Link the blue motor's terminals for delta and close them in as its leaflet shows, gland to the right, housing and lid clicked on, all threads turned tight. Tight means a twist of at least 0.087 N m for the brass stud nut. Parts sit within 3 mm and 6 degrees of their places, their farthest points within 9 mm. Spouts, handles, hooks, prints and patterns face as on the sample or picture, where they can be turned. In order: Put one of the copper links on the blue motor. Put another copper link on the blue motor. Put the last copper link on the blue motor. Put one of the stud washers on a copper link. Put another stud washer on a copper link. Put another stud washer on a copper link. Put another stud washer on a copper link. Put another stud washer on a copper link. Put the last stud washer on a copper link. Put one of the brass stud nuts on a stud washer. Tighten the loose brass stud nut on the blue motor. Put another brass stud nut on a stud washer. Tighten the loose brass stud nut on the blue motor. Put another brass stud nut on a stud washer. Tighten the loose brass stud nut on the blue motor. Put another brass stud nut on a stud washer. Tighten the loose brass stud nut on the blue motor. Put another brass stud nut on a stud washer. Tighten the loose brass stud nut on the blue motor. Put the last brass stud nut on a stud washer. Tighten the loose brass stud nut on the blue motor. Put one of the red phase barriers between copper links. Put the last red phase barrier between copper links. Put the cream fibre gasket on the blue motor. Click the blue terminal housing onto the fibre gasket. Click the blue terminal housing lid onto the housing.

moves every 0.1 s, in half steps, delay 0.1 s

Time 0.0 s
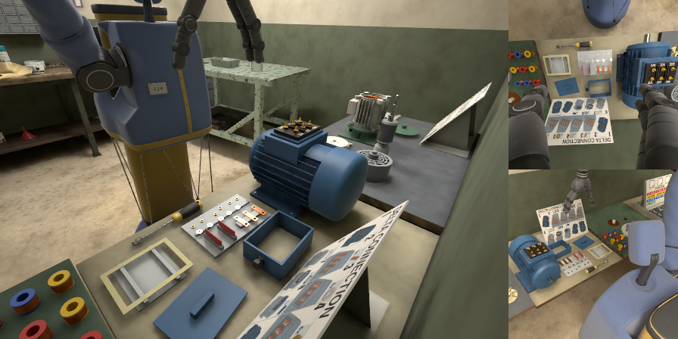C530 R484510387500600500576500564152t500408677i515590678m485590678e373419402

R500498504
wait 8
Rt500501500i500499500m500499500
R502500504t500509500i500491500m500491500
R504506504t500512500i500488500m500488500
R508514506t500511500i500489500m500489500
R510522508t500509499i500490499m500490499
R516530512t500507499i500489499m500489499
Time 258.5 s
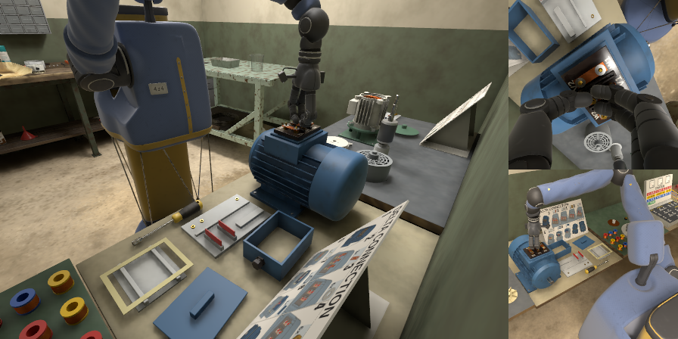C530 R539562432500600500500500600000t500487659i515505658m485512661e435449399

R502500512500602502500e518538478
R504500512500600502500e518536480
R506500510500602500500e518536482
R506500510498600500500e516536484
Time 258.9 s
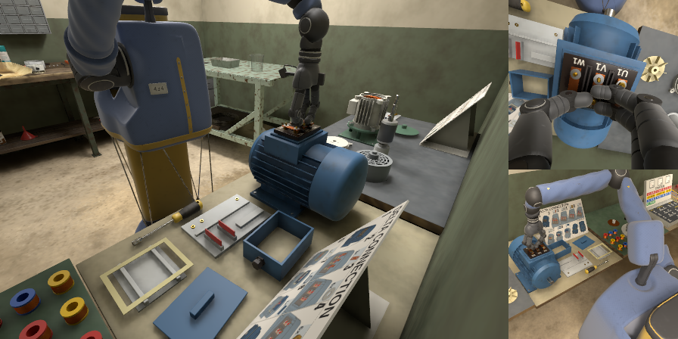C530 R539562434500600500569500573000t500487659i515505658m485512660e438456395

R506500508498602500500e518536486
R508500508500602500500e516534488
R508500506500600500500e516534488
R508500504500600500500e514530490
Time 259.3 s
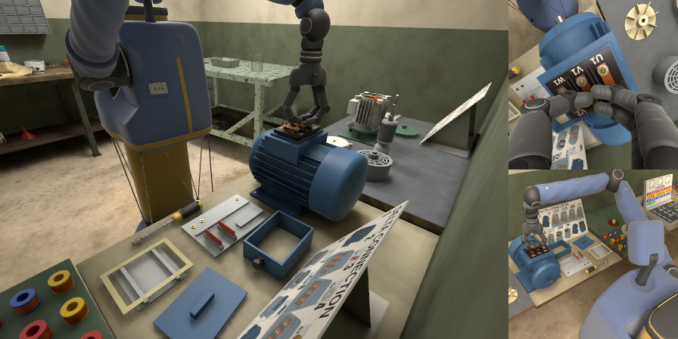C530 R540562434500600500600500506000t500488659i515505658m485513660e441463392

R508500504500586500500e506498506
R506500502500568500500t500504498e496464526
R504498502500542500500t500502499m500498499e494460528
R502496504t500499500i500501500m500501500e494472520
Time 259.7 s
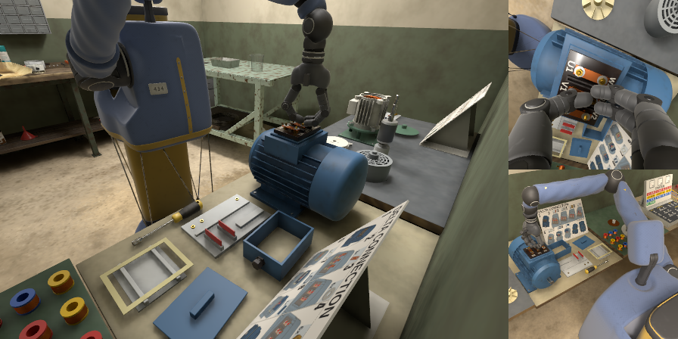C530 R541562434500600500588500453000t500488659i515505658m485513660e441460394

R500494504500486498500t500498500i500502500m500502500e492468520
R498494504500458500500t500496500i500504500m500504500
R494494504500428500500t500496500i500507501m500503500e492470520
R494496504500408500500i500507502m500501500
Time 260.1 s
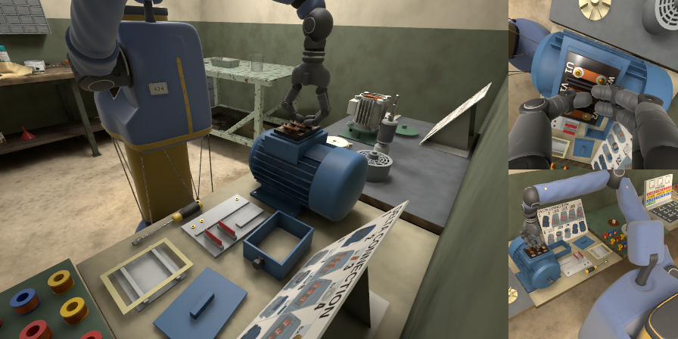C530 R542561434500600500591500459002t500486659i515507658m485514661e439453399

R494494502500404498500e488470522
R494496502500408498500t500500499i500503501
R494496500500408500500e494486508
R494498500500404500500
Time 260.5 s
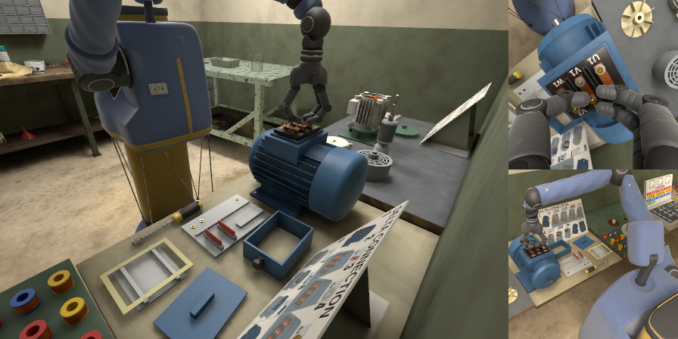C530 R540561434500600500594500534009t500483659i515514660m485515661e436445404

R496500498500398500500e492474522
R496498498500396500500i500501500
R496496498500396500500e492468532
R496496496500396500500
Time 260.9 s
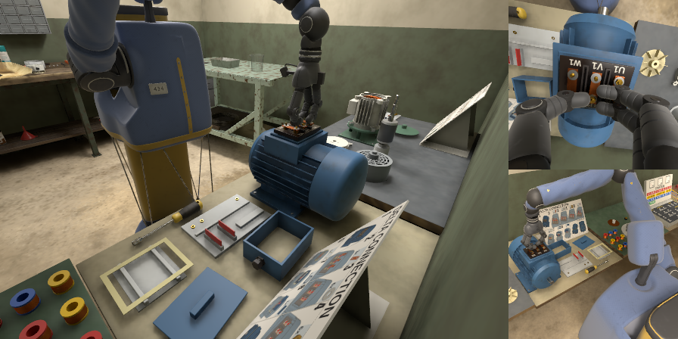C530 R539561434500600500553500585009t500484658i515514660m485515660e435441408

R498498496500396500500e497470536
R500498496500396500500
R502496496500396500500e499474542
R502498496502396500500
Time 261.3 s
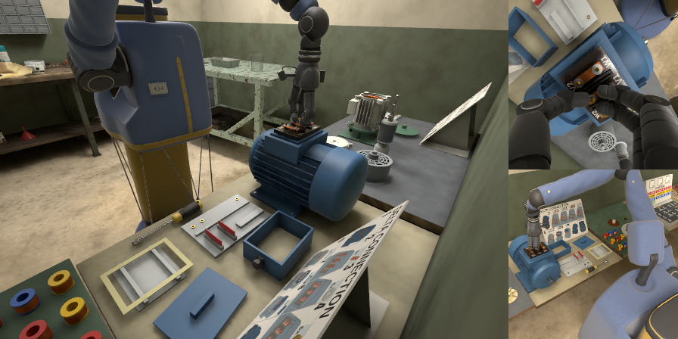C530 R539561432500600499479501598009t500484658i515515660m485515660e433433416

R504498496500398500500e505476544
R506496496500396500500
R506496500500392498500e509476552
R506498500500392498500
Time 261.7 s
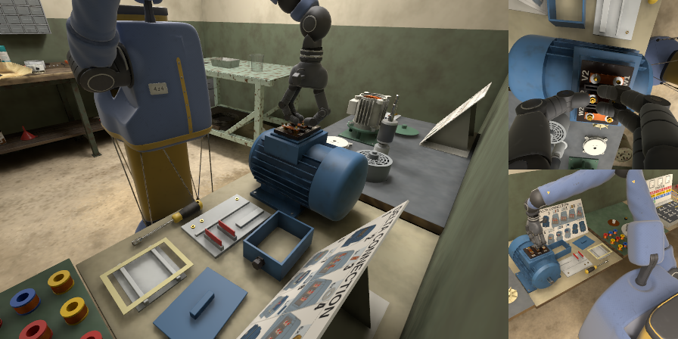C530 R540561431499600500411500546009t500484658i515515660m485515660e434426429

R506498500500390500500
R508498502500392500500e515488554
R508498504500392500500e515488558
R506496506502390500500e515490556
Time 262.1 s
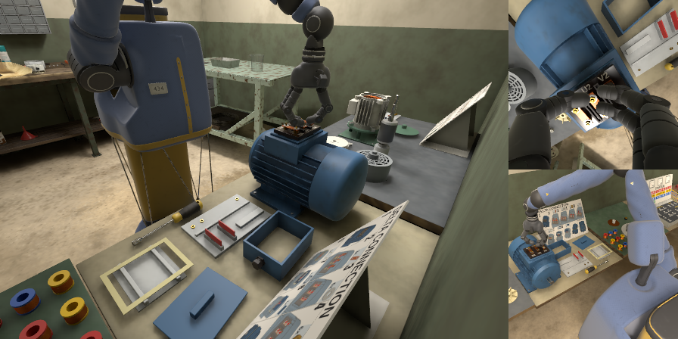C530 R541561430500600499406499467009t500484658i515515660m485515660e436422442

R506496508502390500500
R504498508500400498500
R504500506500410498500e508502512
R500500506500418500500e506506490
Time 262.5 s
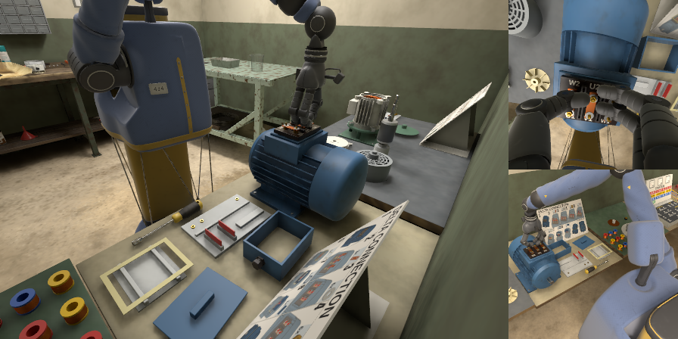C530 R542561432500600499456499410009t500484658i515515660m485515660e438420451

R500502504502430500500e504508480
R500502506500448500500t500505500i500495500m500494499e502510476
R500500506500476500500
R500498504500498500500e502508476
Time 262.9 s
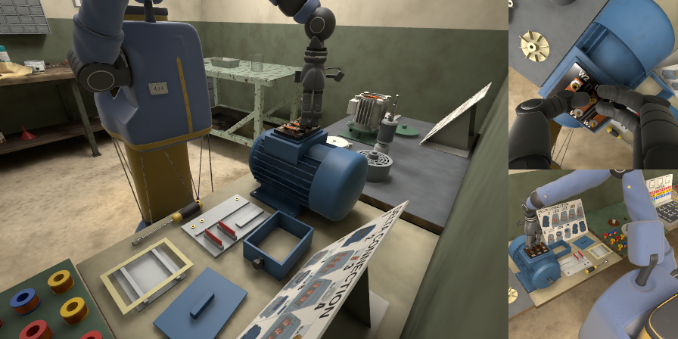C530 R543562432500600500497500400008t500484658i515515660m485515660e438421448

Rt500499500i500495500m500500499e502506480
Rt500500499i500499500m500499499
Rt500502498i500499499m500497498
Rt500504497i500499498m500496498
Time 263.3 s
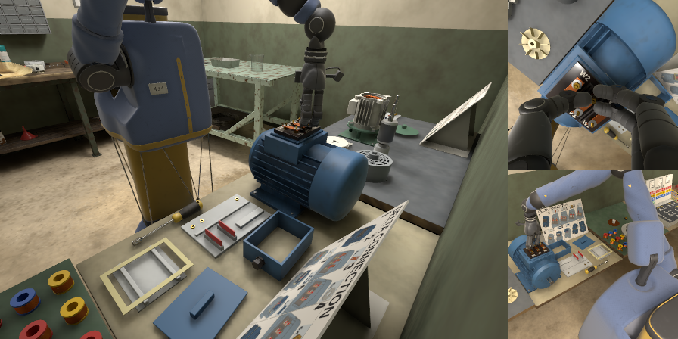C530 R543562432500600500498500400002t500486658i515509660m485512660e437422445

R500498504500506500500t500508496i500495497m500492497
R500498502500528500500t500515491i500490494m500486493e499516456
R498500500500552500500t500521485i500486491m500481488e497530416
R498500496500576500500i500489493m500479487e497536412
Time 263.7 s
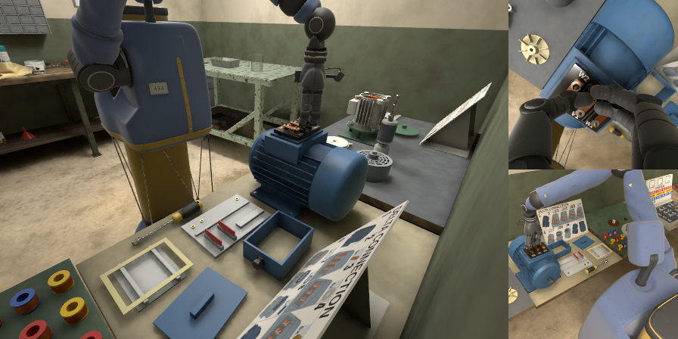C530 R543561432500600500484500401000t500488658i515503656m485513661e437423442

R496500496500594500500t500522484i500491495m500477486
R494500496498606500500
R492500498498610502500i500491495m500476486
R490502498500610502500
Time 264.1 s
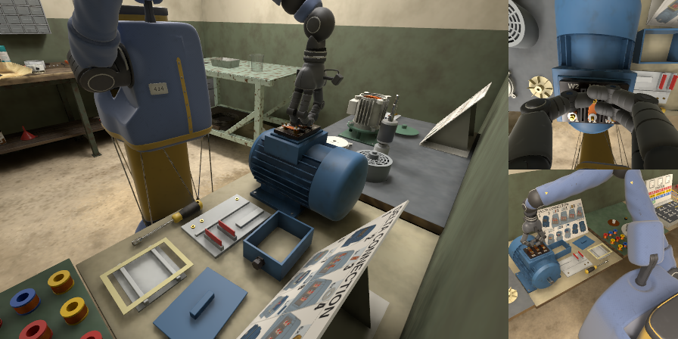C530 R542561431500600500418500442000t500489659i515500655m485513661e435430424

R490502500500610500500
R488502502500608500500e501534450
R488502506500608500500
R490502508500606502500
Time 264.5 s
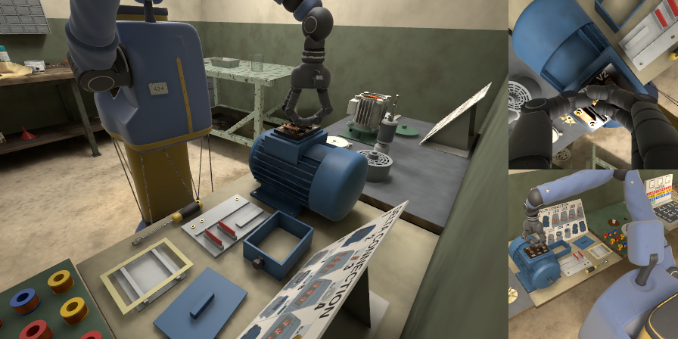C530 R541561430501600500400501509000t500489659i515500656m485513661e434435415

R490502510500606502500
R492502510498604502500e509536466
R492504512498602502500e510534470
R494504514500598502500t500523484i500491494m500475485e510536470
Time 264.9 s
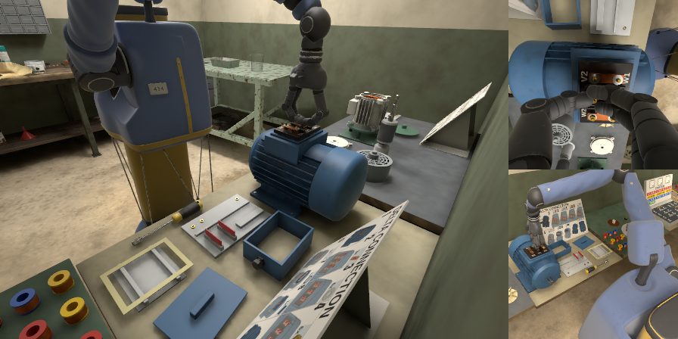C530 R539561431500600499442501582000t500488659i515499656m485513661e434444404

R496504514500590500500e510532474
R498504512500574500500e508516490
R498504512500558502500
R500504512500548502500
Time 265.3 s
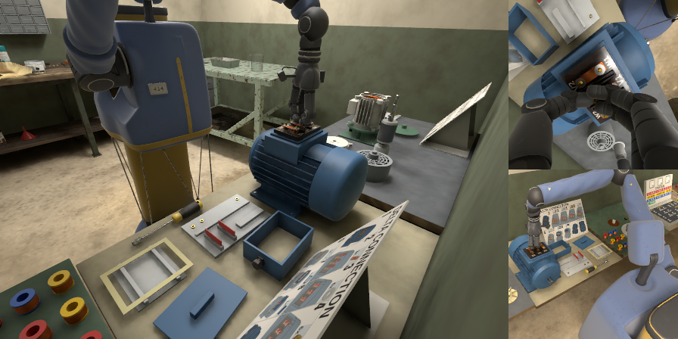C530 R539561432500600500495500600000t500489659i515499656m485513662e435447401

R500504512500544502500
R500504512500544500500
R502504512500544500500
R502504510500544500500e510518492
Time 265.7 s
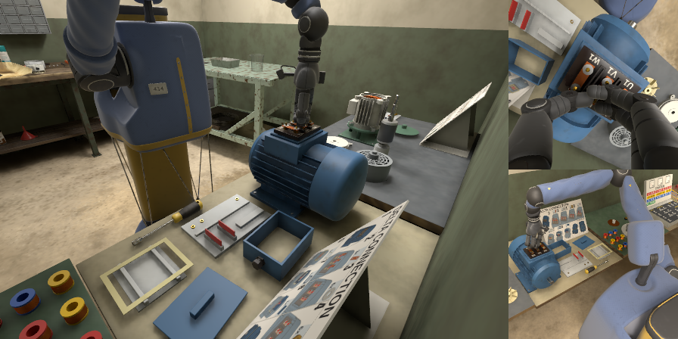C530 R539561432501600500528500596000t500489659i515499656m485513662e436451398

R502504510500544502500e512516496
R502504510500544502500e510506502
R504504510500544500500e506494512
R504504510500546500500e506498508
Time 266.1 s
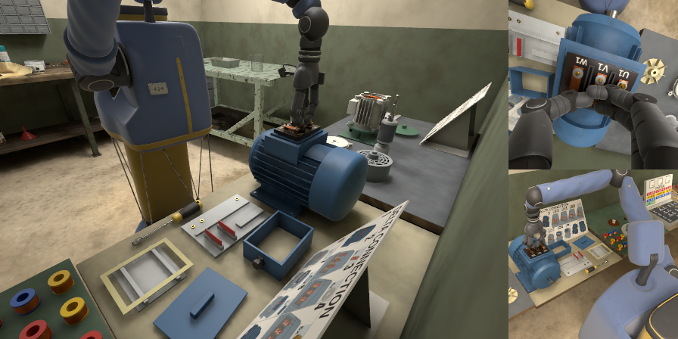C530 R539561433500600500557500582000t500489659i515499656m485513662e436450399

R504504510500546500500
R504504510500544500500
R504504510500544500500e510514496
R506504508500546502500e510506504
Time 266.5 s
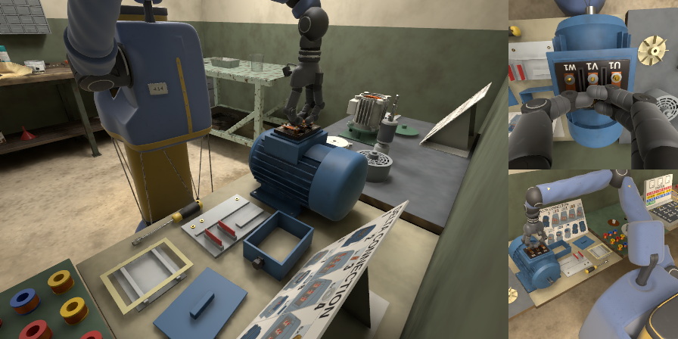C530 R539561434501600500581500559000t500489659i515499656m485513662e437452398

R506504508500546502500e510510500
R500498504500494500500i500491493m500474483e500504496
hold
hold
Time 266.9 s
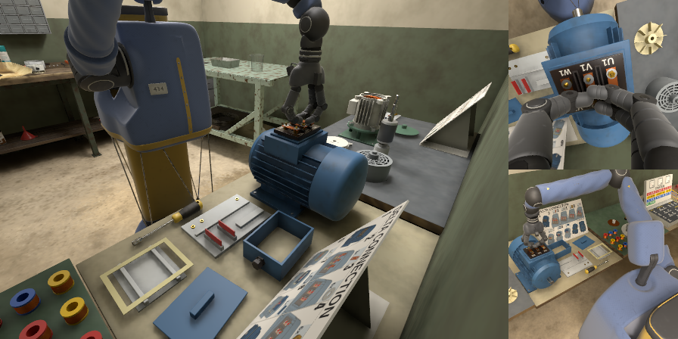C530 R539561434500600500584500554000t500489660i515499656m485513662e437452398

hold
hold
R502498504500514500500
R502498504500526500500e506500506
R502498504500520500500
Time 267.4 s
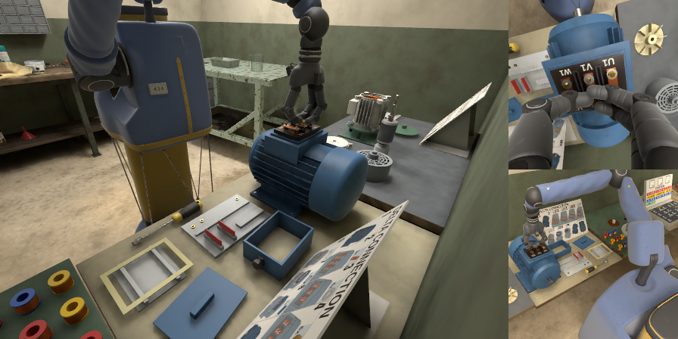C530 R539561434500600500588500548000t500489660i515499656m485513662e437452398

hold
R502498504500502500500
hold
Rt500518488i500492495m500479487
Rt500506496i500497498m500492496
Rt500499500i500501500m500501500
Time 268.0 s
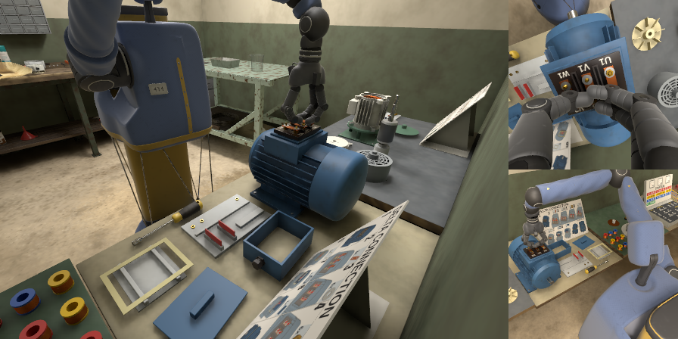C530 R539561434500600500590500543000t500489660i515499656m485513662e437451399

Rt500498500i500502500m500502500
Rt500496500i500504500m500504500
Rt500494500i500511501m500506500
Rt500496499i500512502m500502499
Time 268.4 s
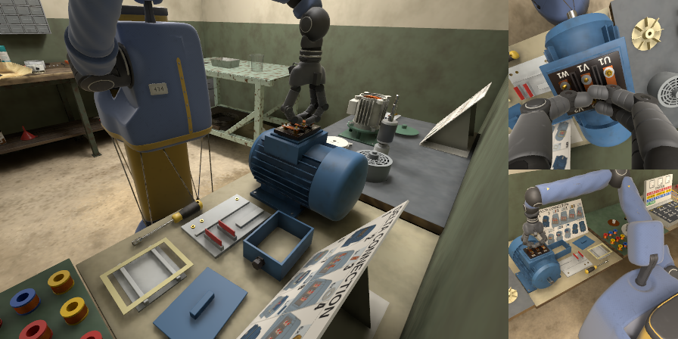C530 R540561434500600500590500543000t500487660i515501657m485515662e437452399

Ri500510503m500499499
Rt500500499i500506502m500498498
hold
Ri500502501m500499499
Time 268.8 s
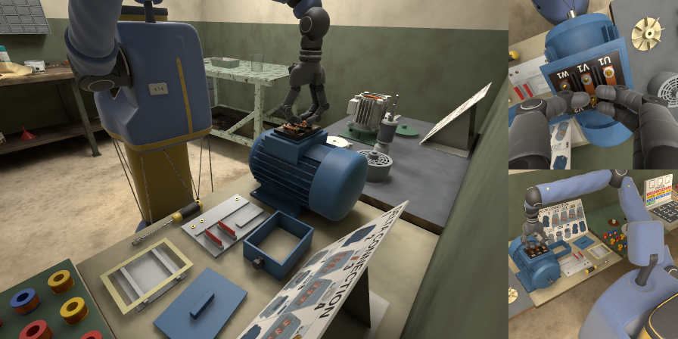C530 R540561434500600500590500543009t500483659i515513659m485516661e437452399

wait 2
R500490502
R498482502
R490472500
R480468494t500498500i500502500m500502500
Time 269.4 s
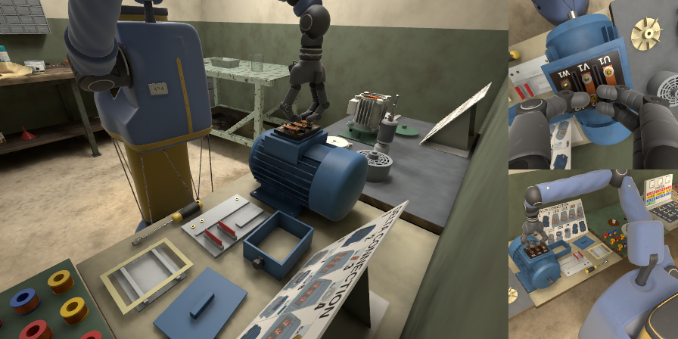C530 R539559434500600500591500542009t500483659i515515660m485515660e436451399

R460472483500498500500e462480487
R438484471500494500500i500502500
R419498463500490500500
R407512459500488502500
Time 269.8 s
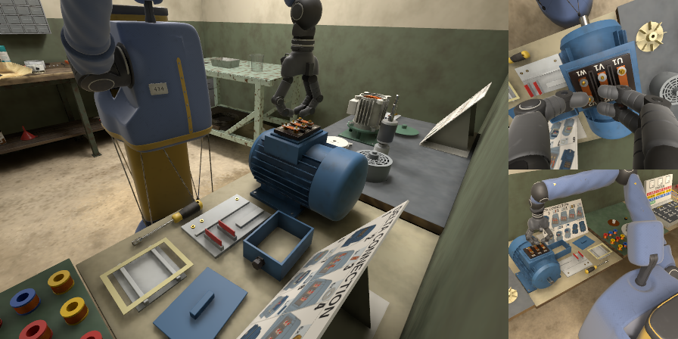C530 R531554430501600500590500544013t500481659i515516660m485517660e427447395

R405524459500486502500e425504449
R409534463500486502500e425508451
R412542467500486502500e431518451
R414552469500486502500e437526451
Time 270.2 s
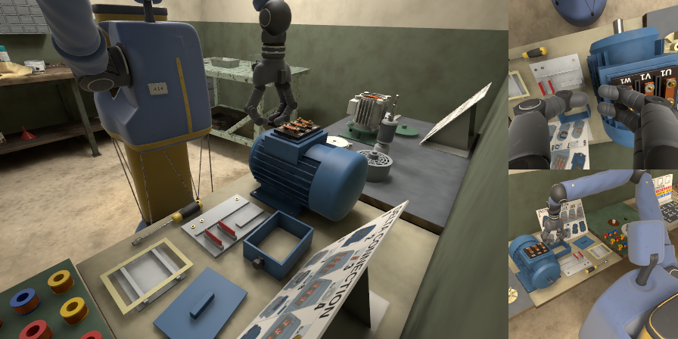C530 R511559421501600500585499553013t500481659i515517660m485517660e410447384

R422562473500486502500e445532453
R430572477500486502500e455538455
R440582483500486502500e469544456
R448588491500486500500e481548460
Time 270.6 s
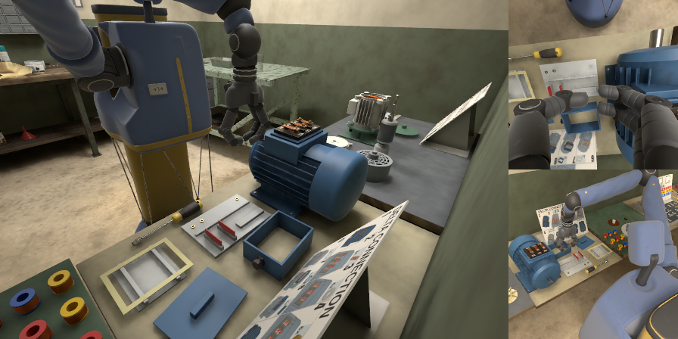C530 R494573414500600500579500562013t500481659i515517660m485517660e398453374

R460594499500488500500e499552466
R474598506500488500500e516556470
R486602512498486500500e532560476
R496600516498486500500e542562479
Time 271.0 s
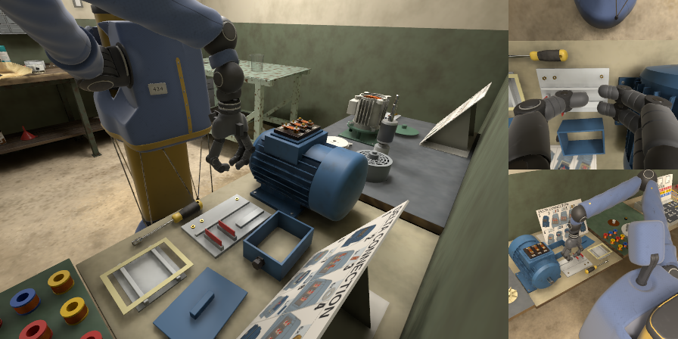C530 R485597413500600500571500570013t500481659i515517660m485517660e399467366

R504590520500488500500e544560483
R510574520500492500500e544552489
R510558518e536542493
R508544516e528534496
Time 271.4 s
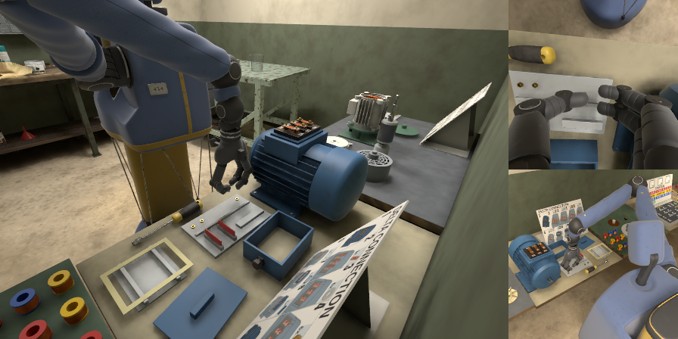C530 R486615417499600500566501575013t500481659i515517660m485517660e409477364

R506528510
R504516508
hold
hold
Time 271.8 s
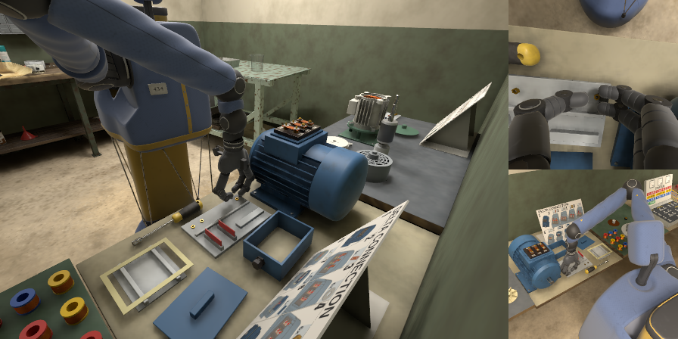C530 R487621419500600500566500575013t500481659i515517660m485517660e412481364

hold
R500498502
Rt500499500i500502500m500501500
R500502502
R500504502500502500500
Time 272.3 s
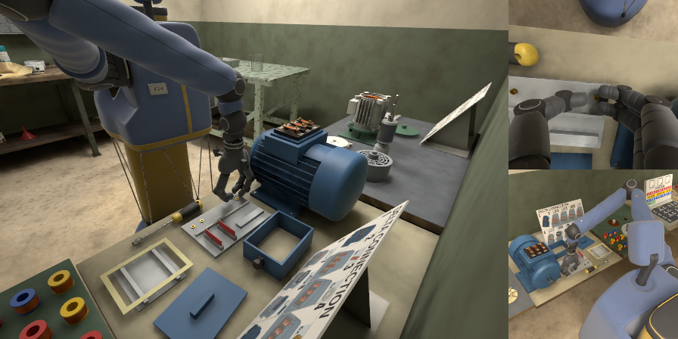C530 R487622418500600500566500575015t500481659i515518660m485518660e412481364

R500508504
R502510506
R504510506
R504506504
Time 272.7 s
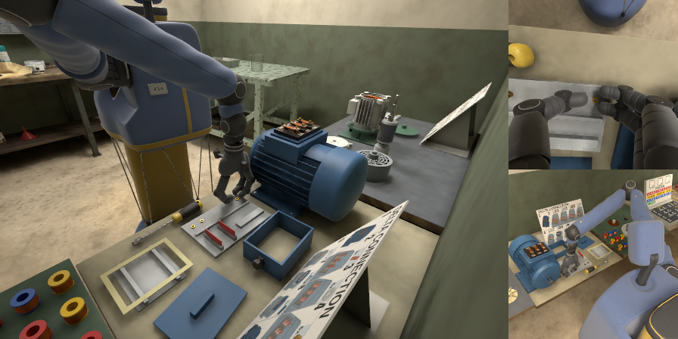C530 R488624419500600500566500575015t500480659i515519660m485518660e413483363

R502504504
R500502504
hold
R500500502
Rm500501500
